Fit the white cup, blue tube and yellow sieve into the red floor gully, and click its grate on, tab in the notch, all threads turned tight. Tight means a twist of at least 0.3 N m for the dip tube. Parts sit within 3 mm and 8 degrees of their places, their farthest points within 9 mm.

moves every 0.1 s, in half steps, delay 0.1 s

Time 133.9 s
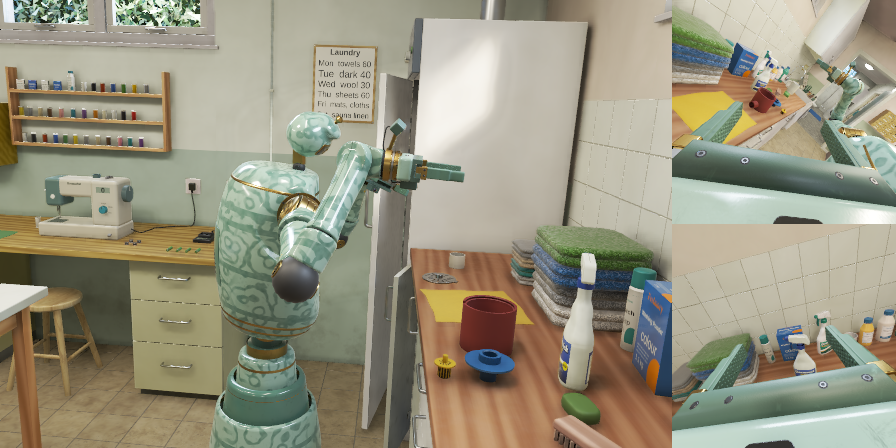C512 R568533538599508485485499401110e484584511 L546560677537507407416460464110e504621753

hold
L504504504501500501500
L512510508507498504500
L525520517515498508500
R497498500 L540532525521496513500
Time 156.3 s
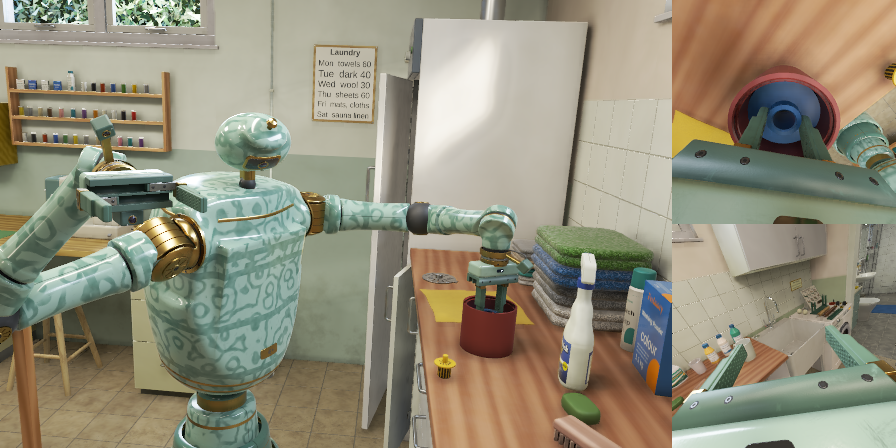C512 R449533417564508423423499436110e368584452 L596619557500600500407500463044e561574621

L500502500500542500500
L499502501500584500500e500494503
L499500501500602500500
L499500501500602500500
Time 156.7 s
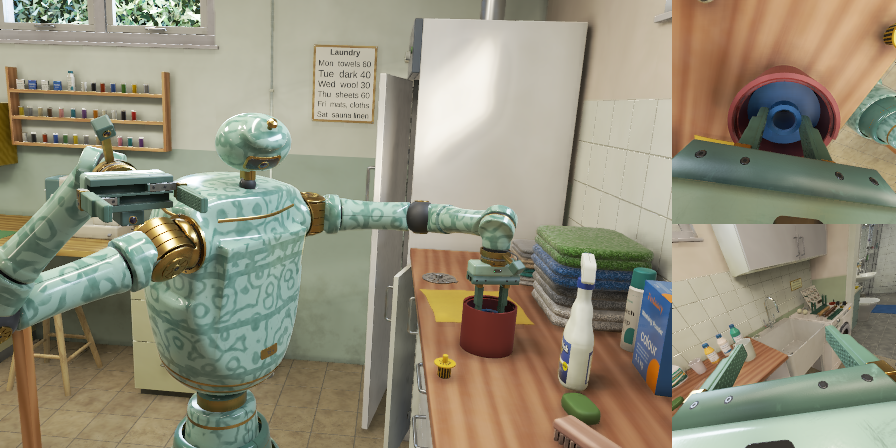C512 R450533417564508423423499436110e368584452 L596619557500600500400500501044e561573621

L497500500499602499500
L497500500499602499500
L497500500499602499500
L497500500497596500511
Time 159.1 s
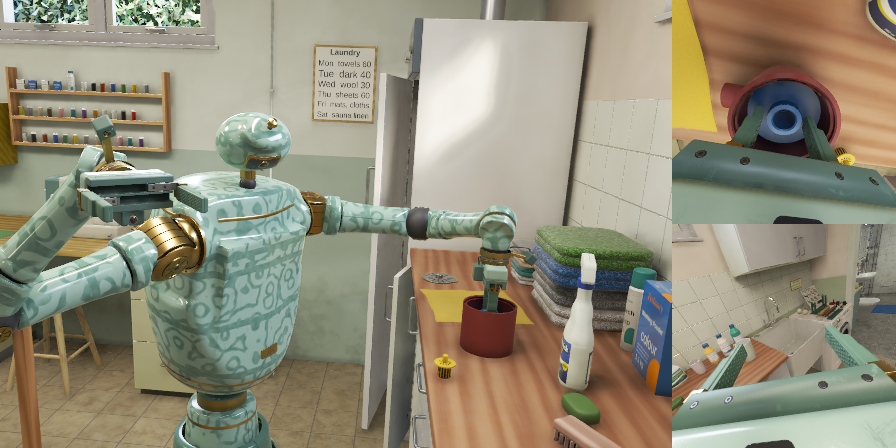C512 R450533417564508423423499436110e368584452 L595619557500600500495500400055e561577620

L499498501500398500500
L499498501501398501500e500498500
L497500500501398501500e501494499
L500500500501398501500
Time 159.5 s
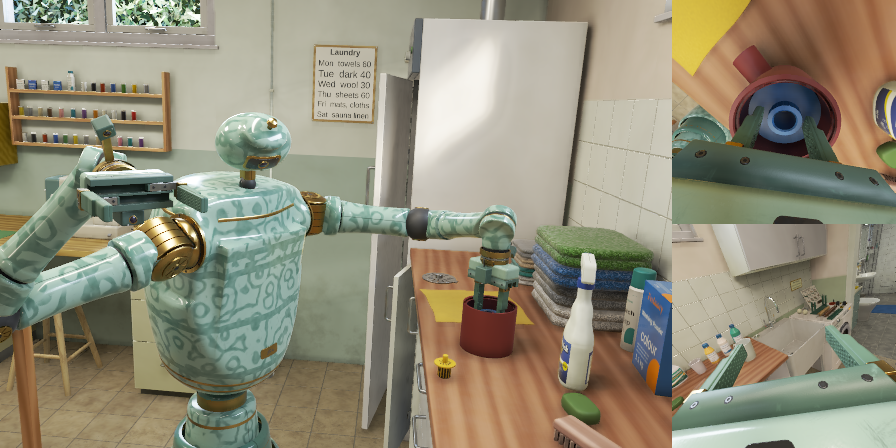C512 R450533417564508423423499436110e368584452 L596619558500600500564500423055e561578620

L500498500501398501500e500500497
L499500501501398501500
L500500500500398500500e500494503
L500500500500406500500
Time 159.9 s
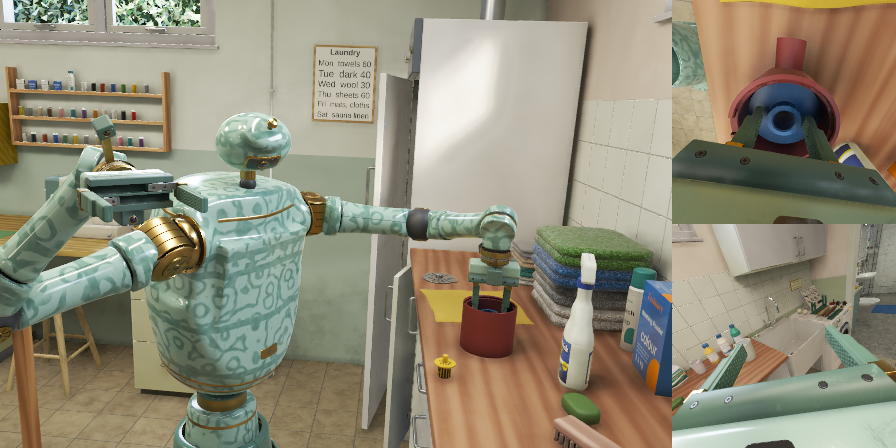C512 R450533417564508423423499436110e368584452 L595619558500600501599501488055e561578620

L499498501500440500500
hold
L500498500500496500500
L500498500500500500483
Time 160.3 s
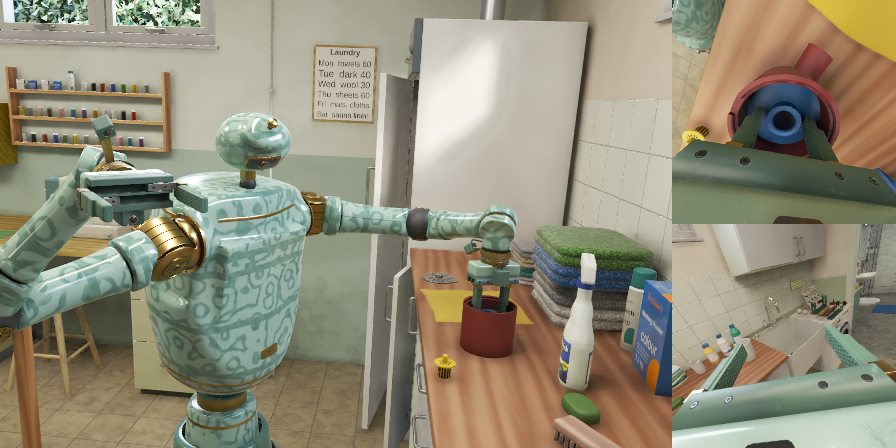C512 R450533417564508423423499436110e368584452 L596619558500600500597500524055e561578620

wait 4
L499500501500500500495
hold
hold
L500500500500546500500
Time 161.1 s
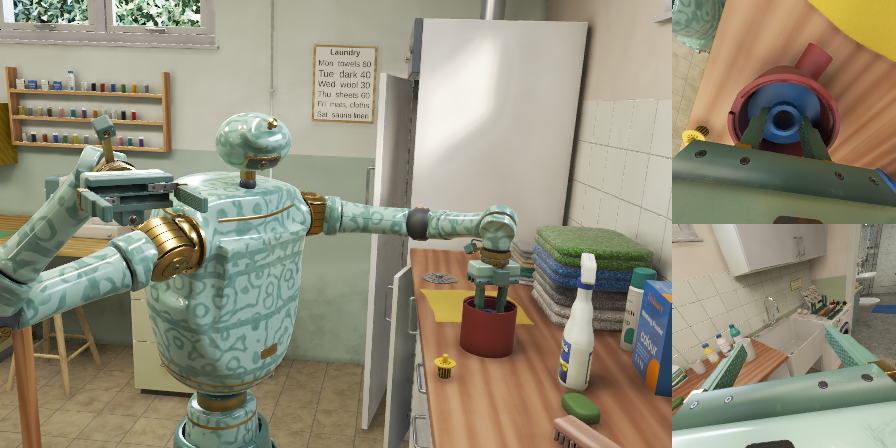C512 R450533417564508423423499436110e368584452 L596619558500600501597500524043e561577620

L500500500500592500500
L500500500499610499500
L499500501499610499500
L499500501499610499500
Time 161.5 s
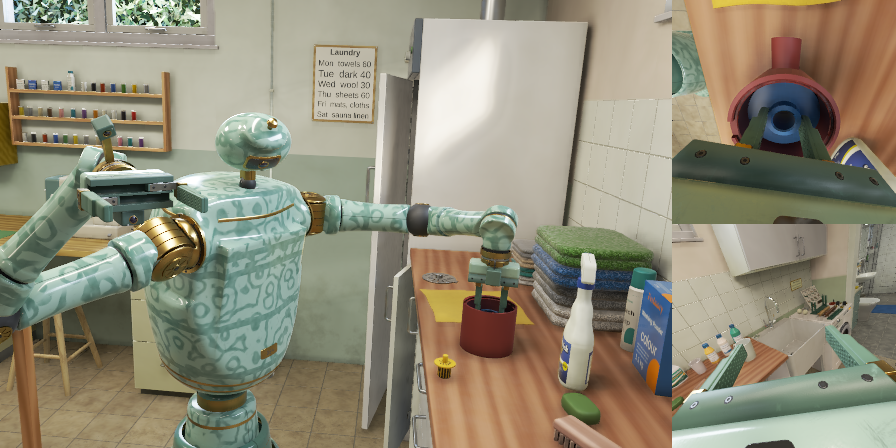C512 R450533417564508423423499436110e368584452 L596619558500600501593501462043e561575620

L497500500499610499500
L497500500499610499500
L497500500497610500500
L497500500497612500500
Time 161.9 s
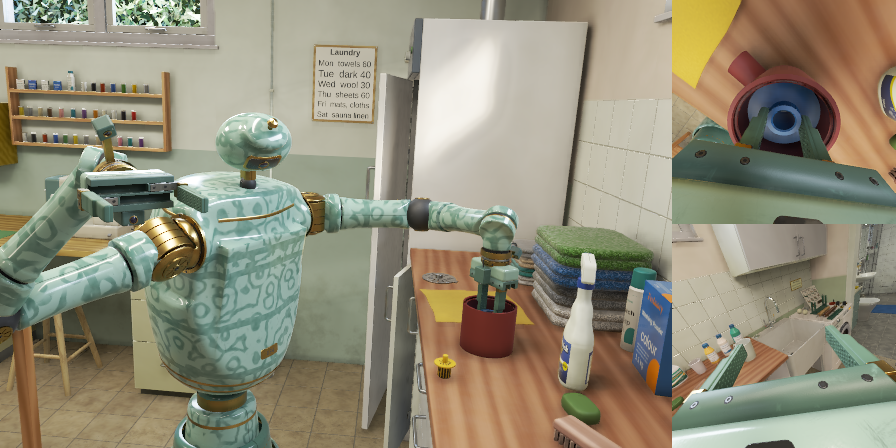C512 R450533417564508423423499436110e368584452 L596619558500600501536501407043e561571621

L497500500497612500500
L497500500496610499500
L497500500497610500500
L497500500496612502500
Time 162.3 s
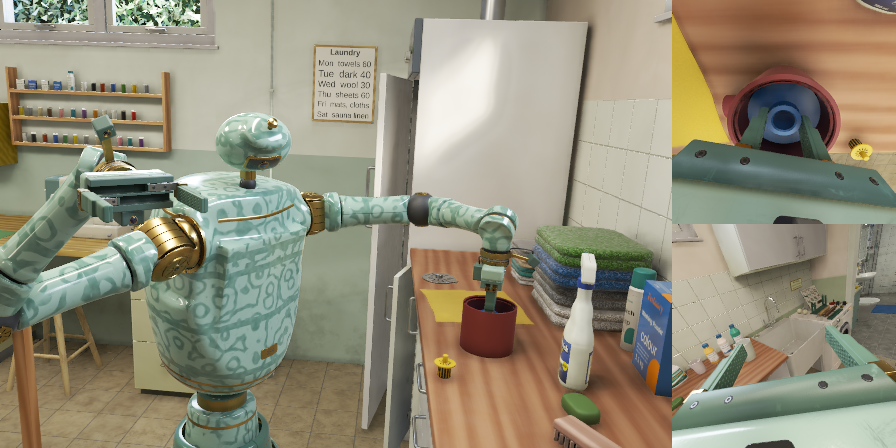C512 R450533417564508423423499436110e368584452 L596619557501600501457502410043e561567621

L497500500496612502500
L497500500496610502500
L497500500496610502500
L497500500497610503500
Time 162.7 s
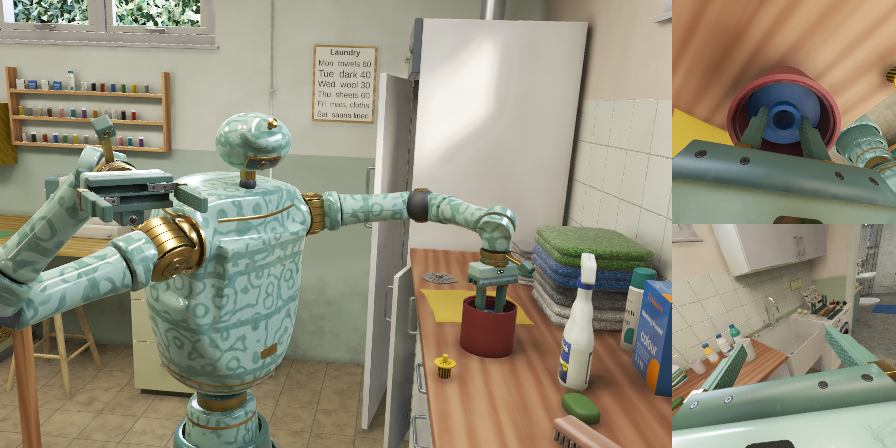C512 R450533417564508423423499436110e368584452 L596619557501600500405501470043e561565622

L497500500499612501500
L497500500499612501500
L497500500499610501500
L497500500499610501500
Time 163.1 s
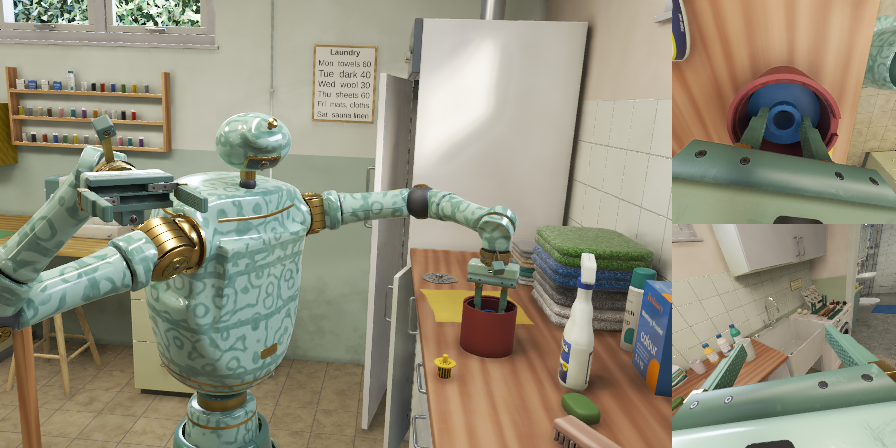C512 R450533417564508423423499436110e368584452 L596619558500600500413500550043e561562622

L497500500499604501512
L497500500499566501500
L497500500499524501500
hold
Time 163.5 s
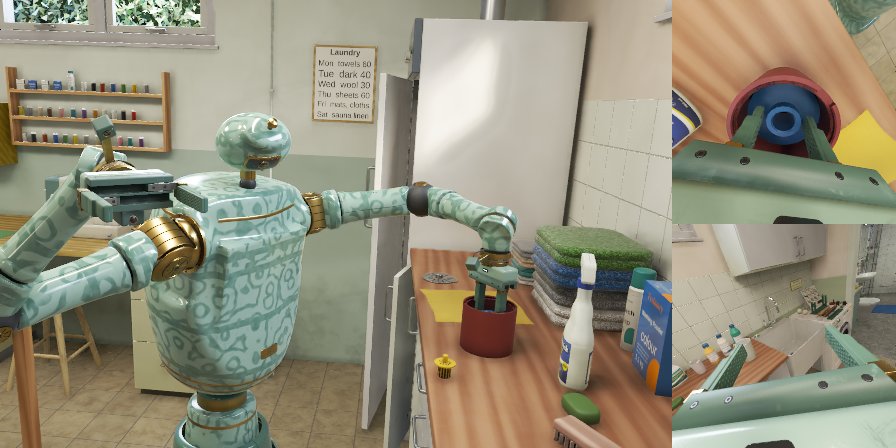C512 R450533417564508423423499436110e368584452 L595620557500600500456500590055e561560621

L501500501500492500500
L501500501500454500500
L500498500500414500500
L500498500501394501500
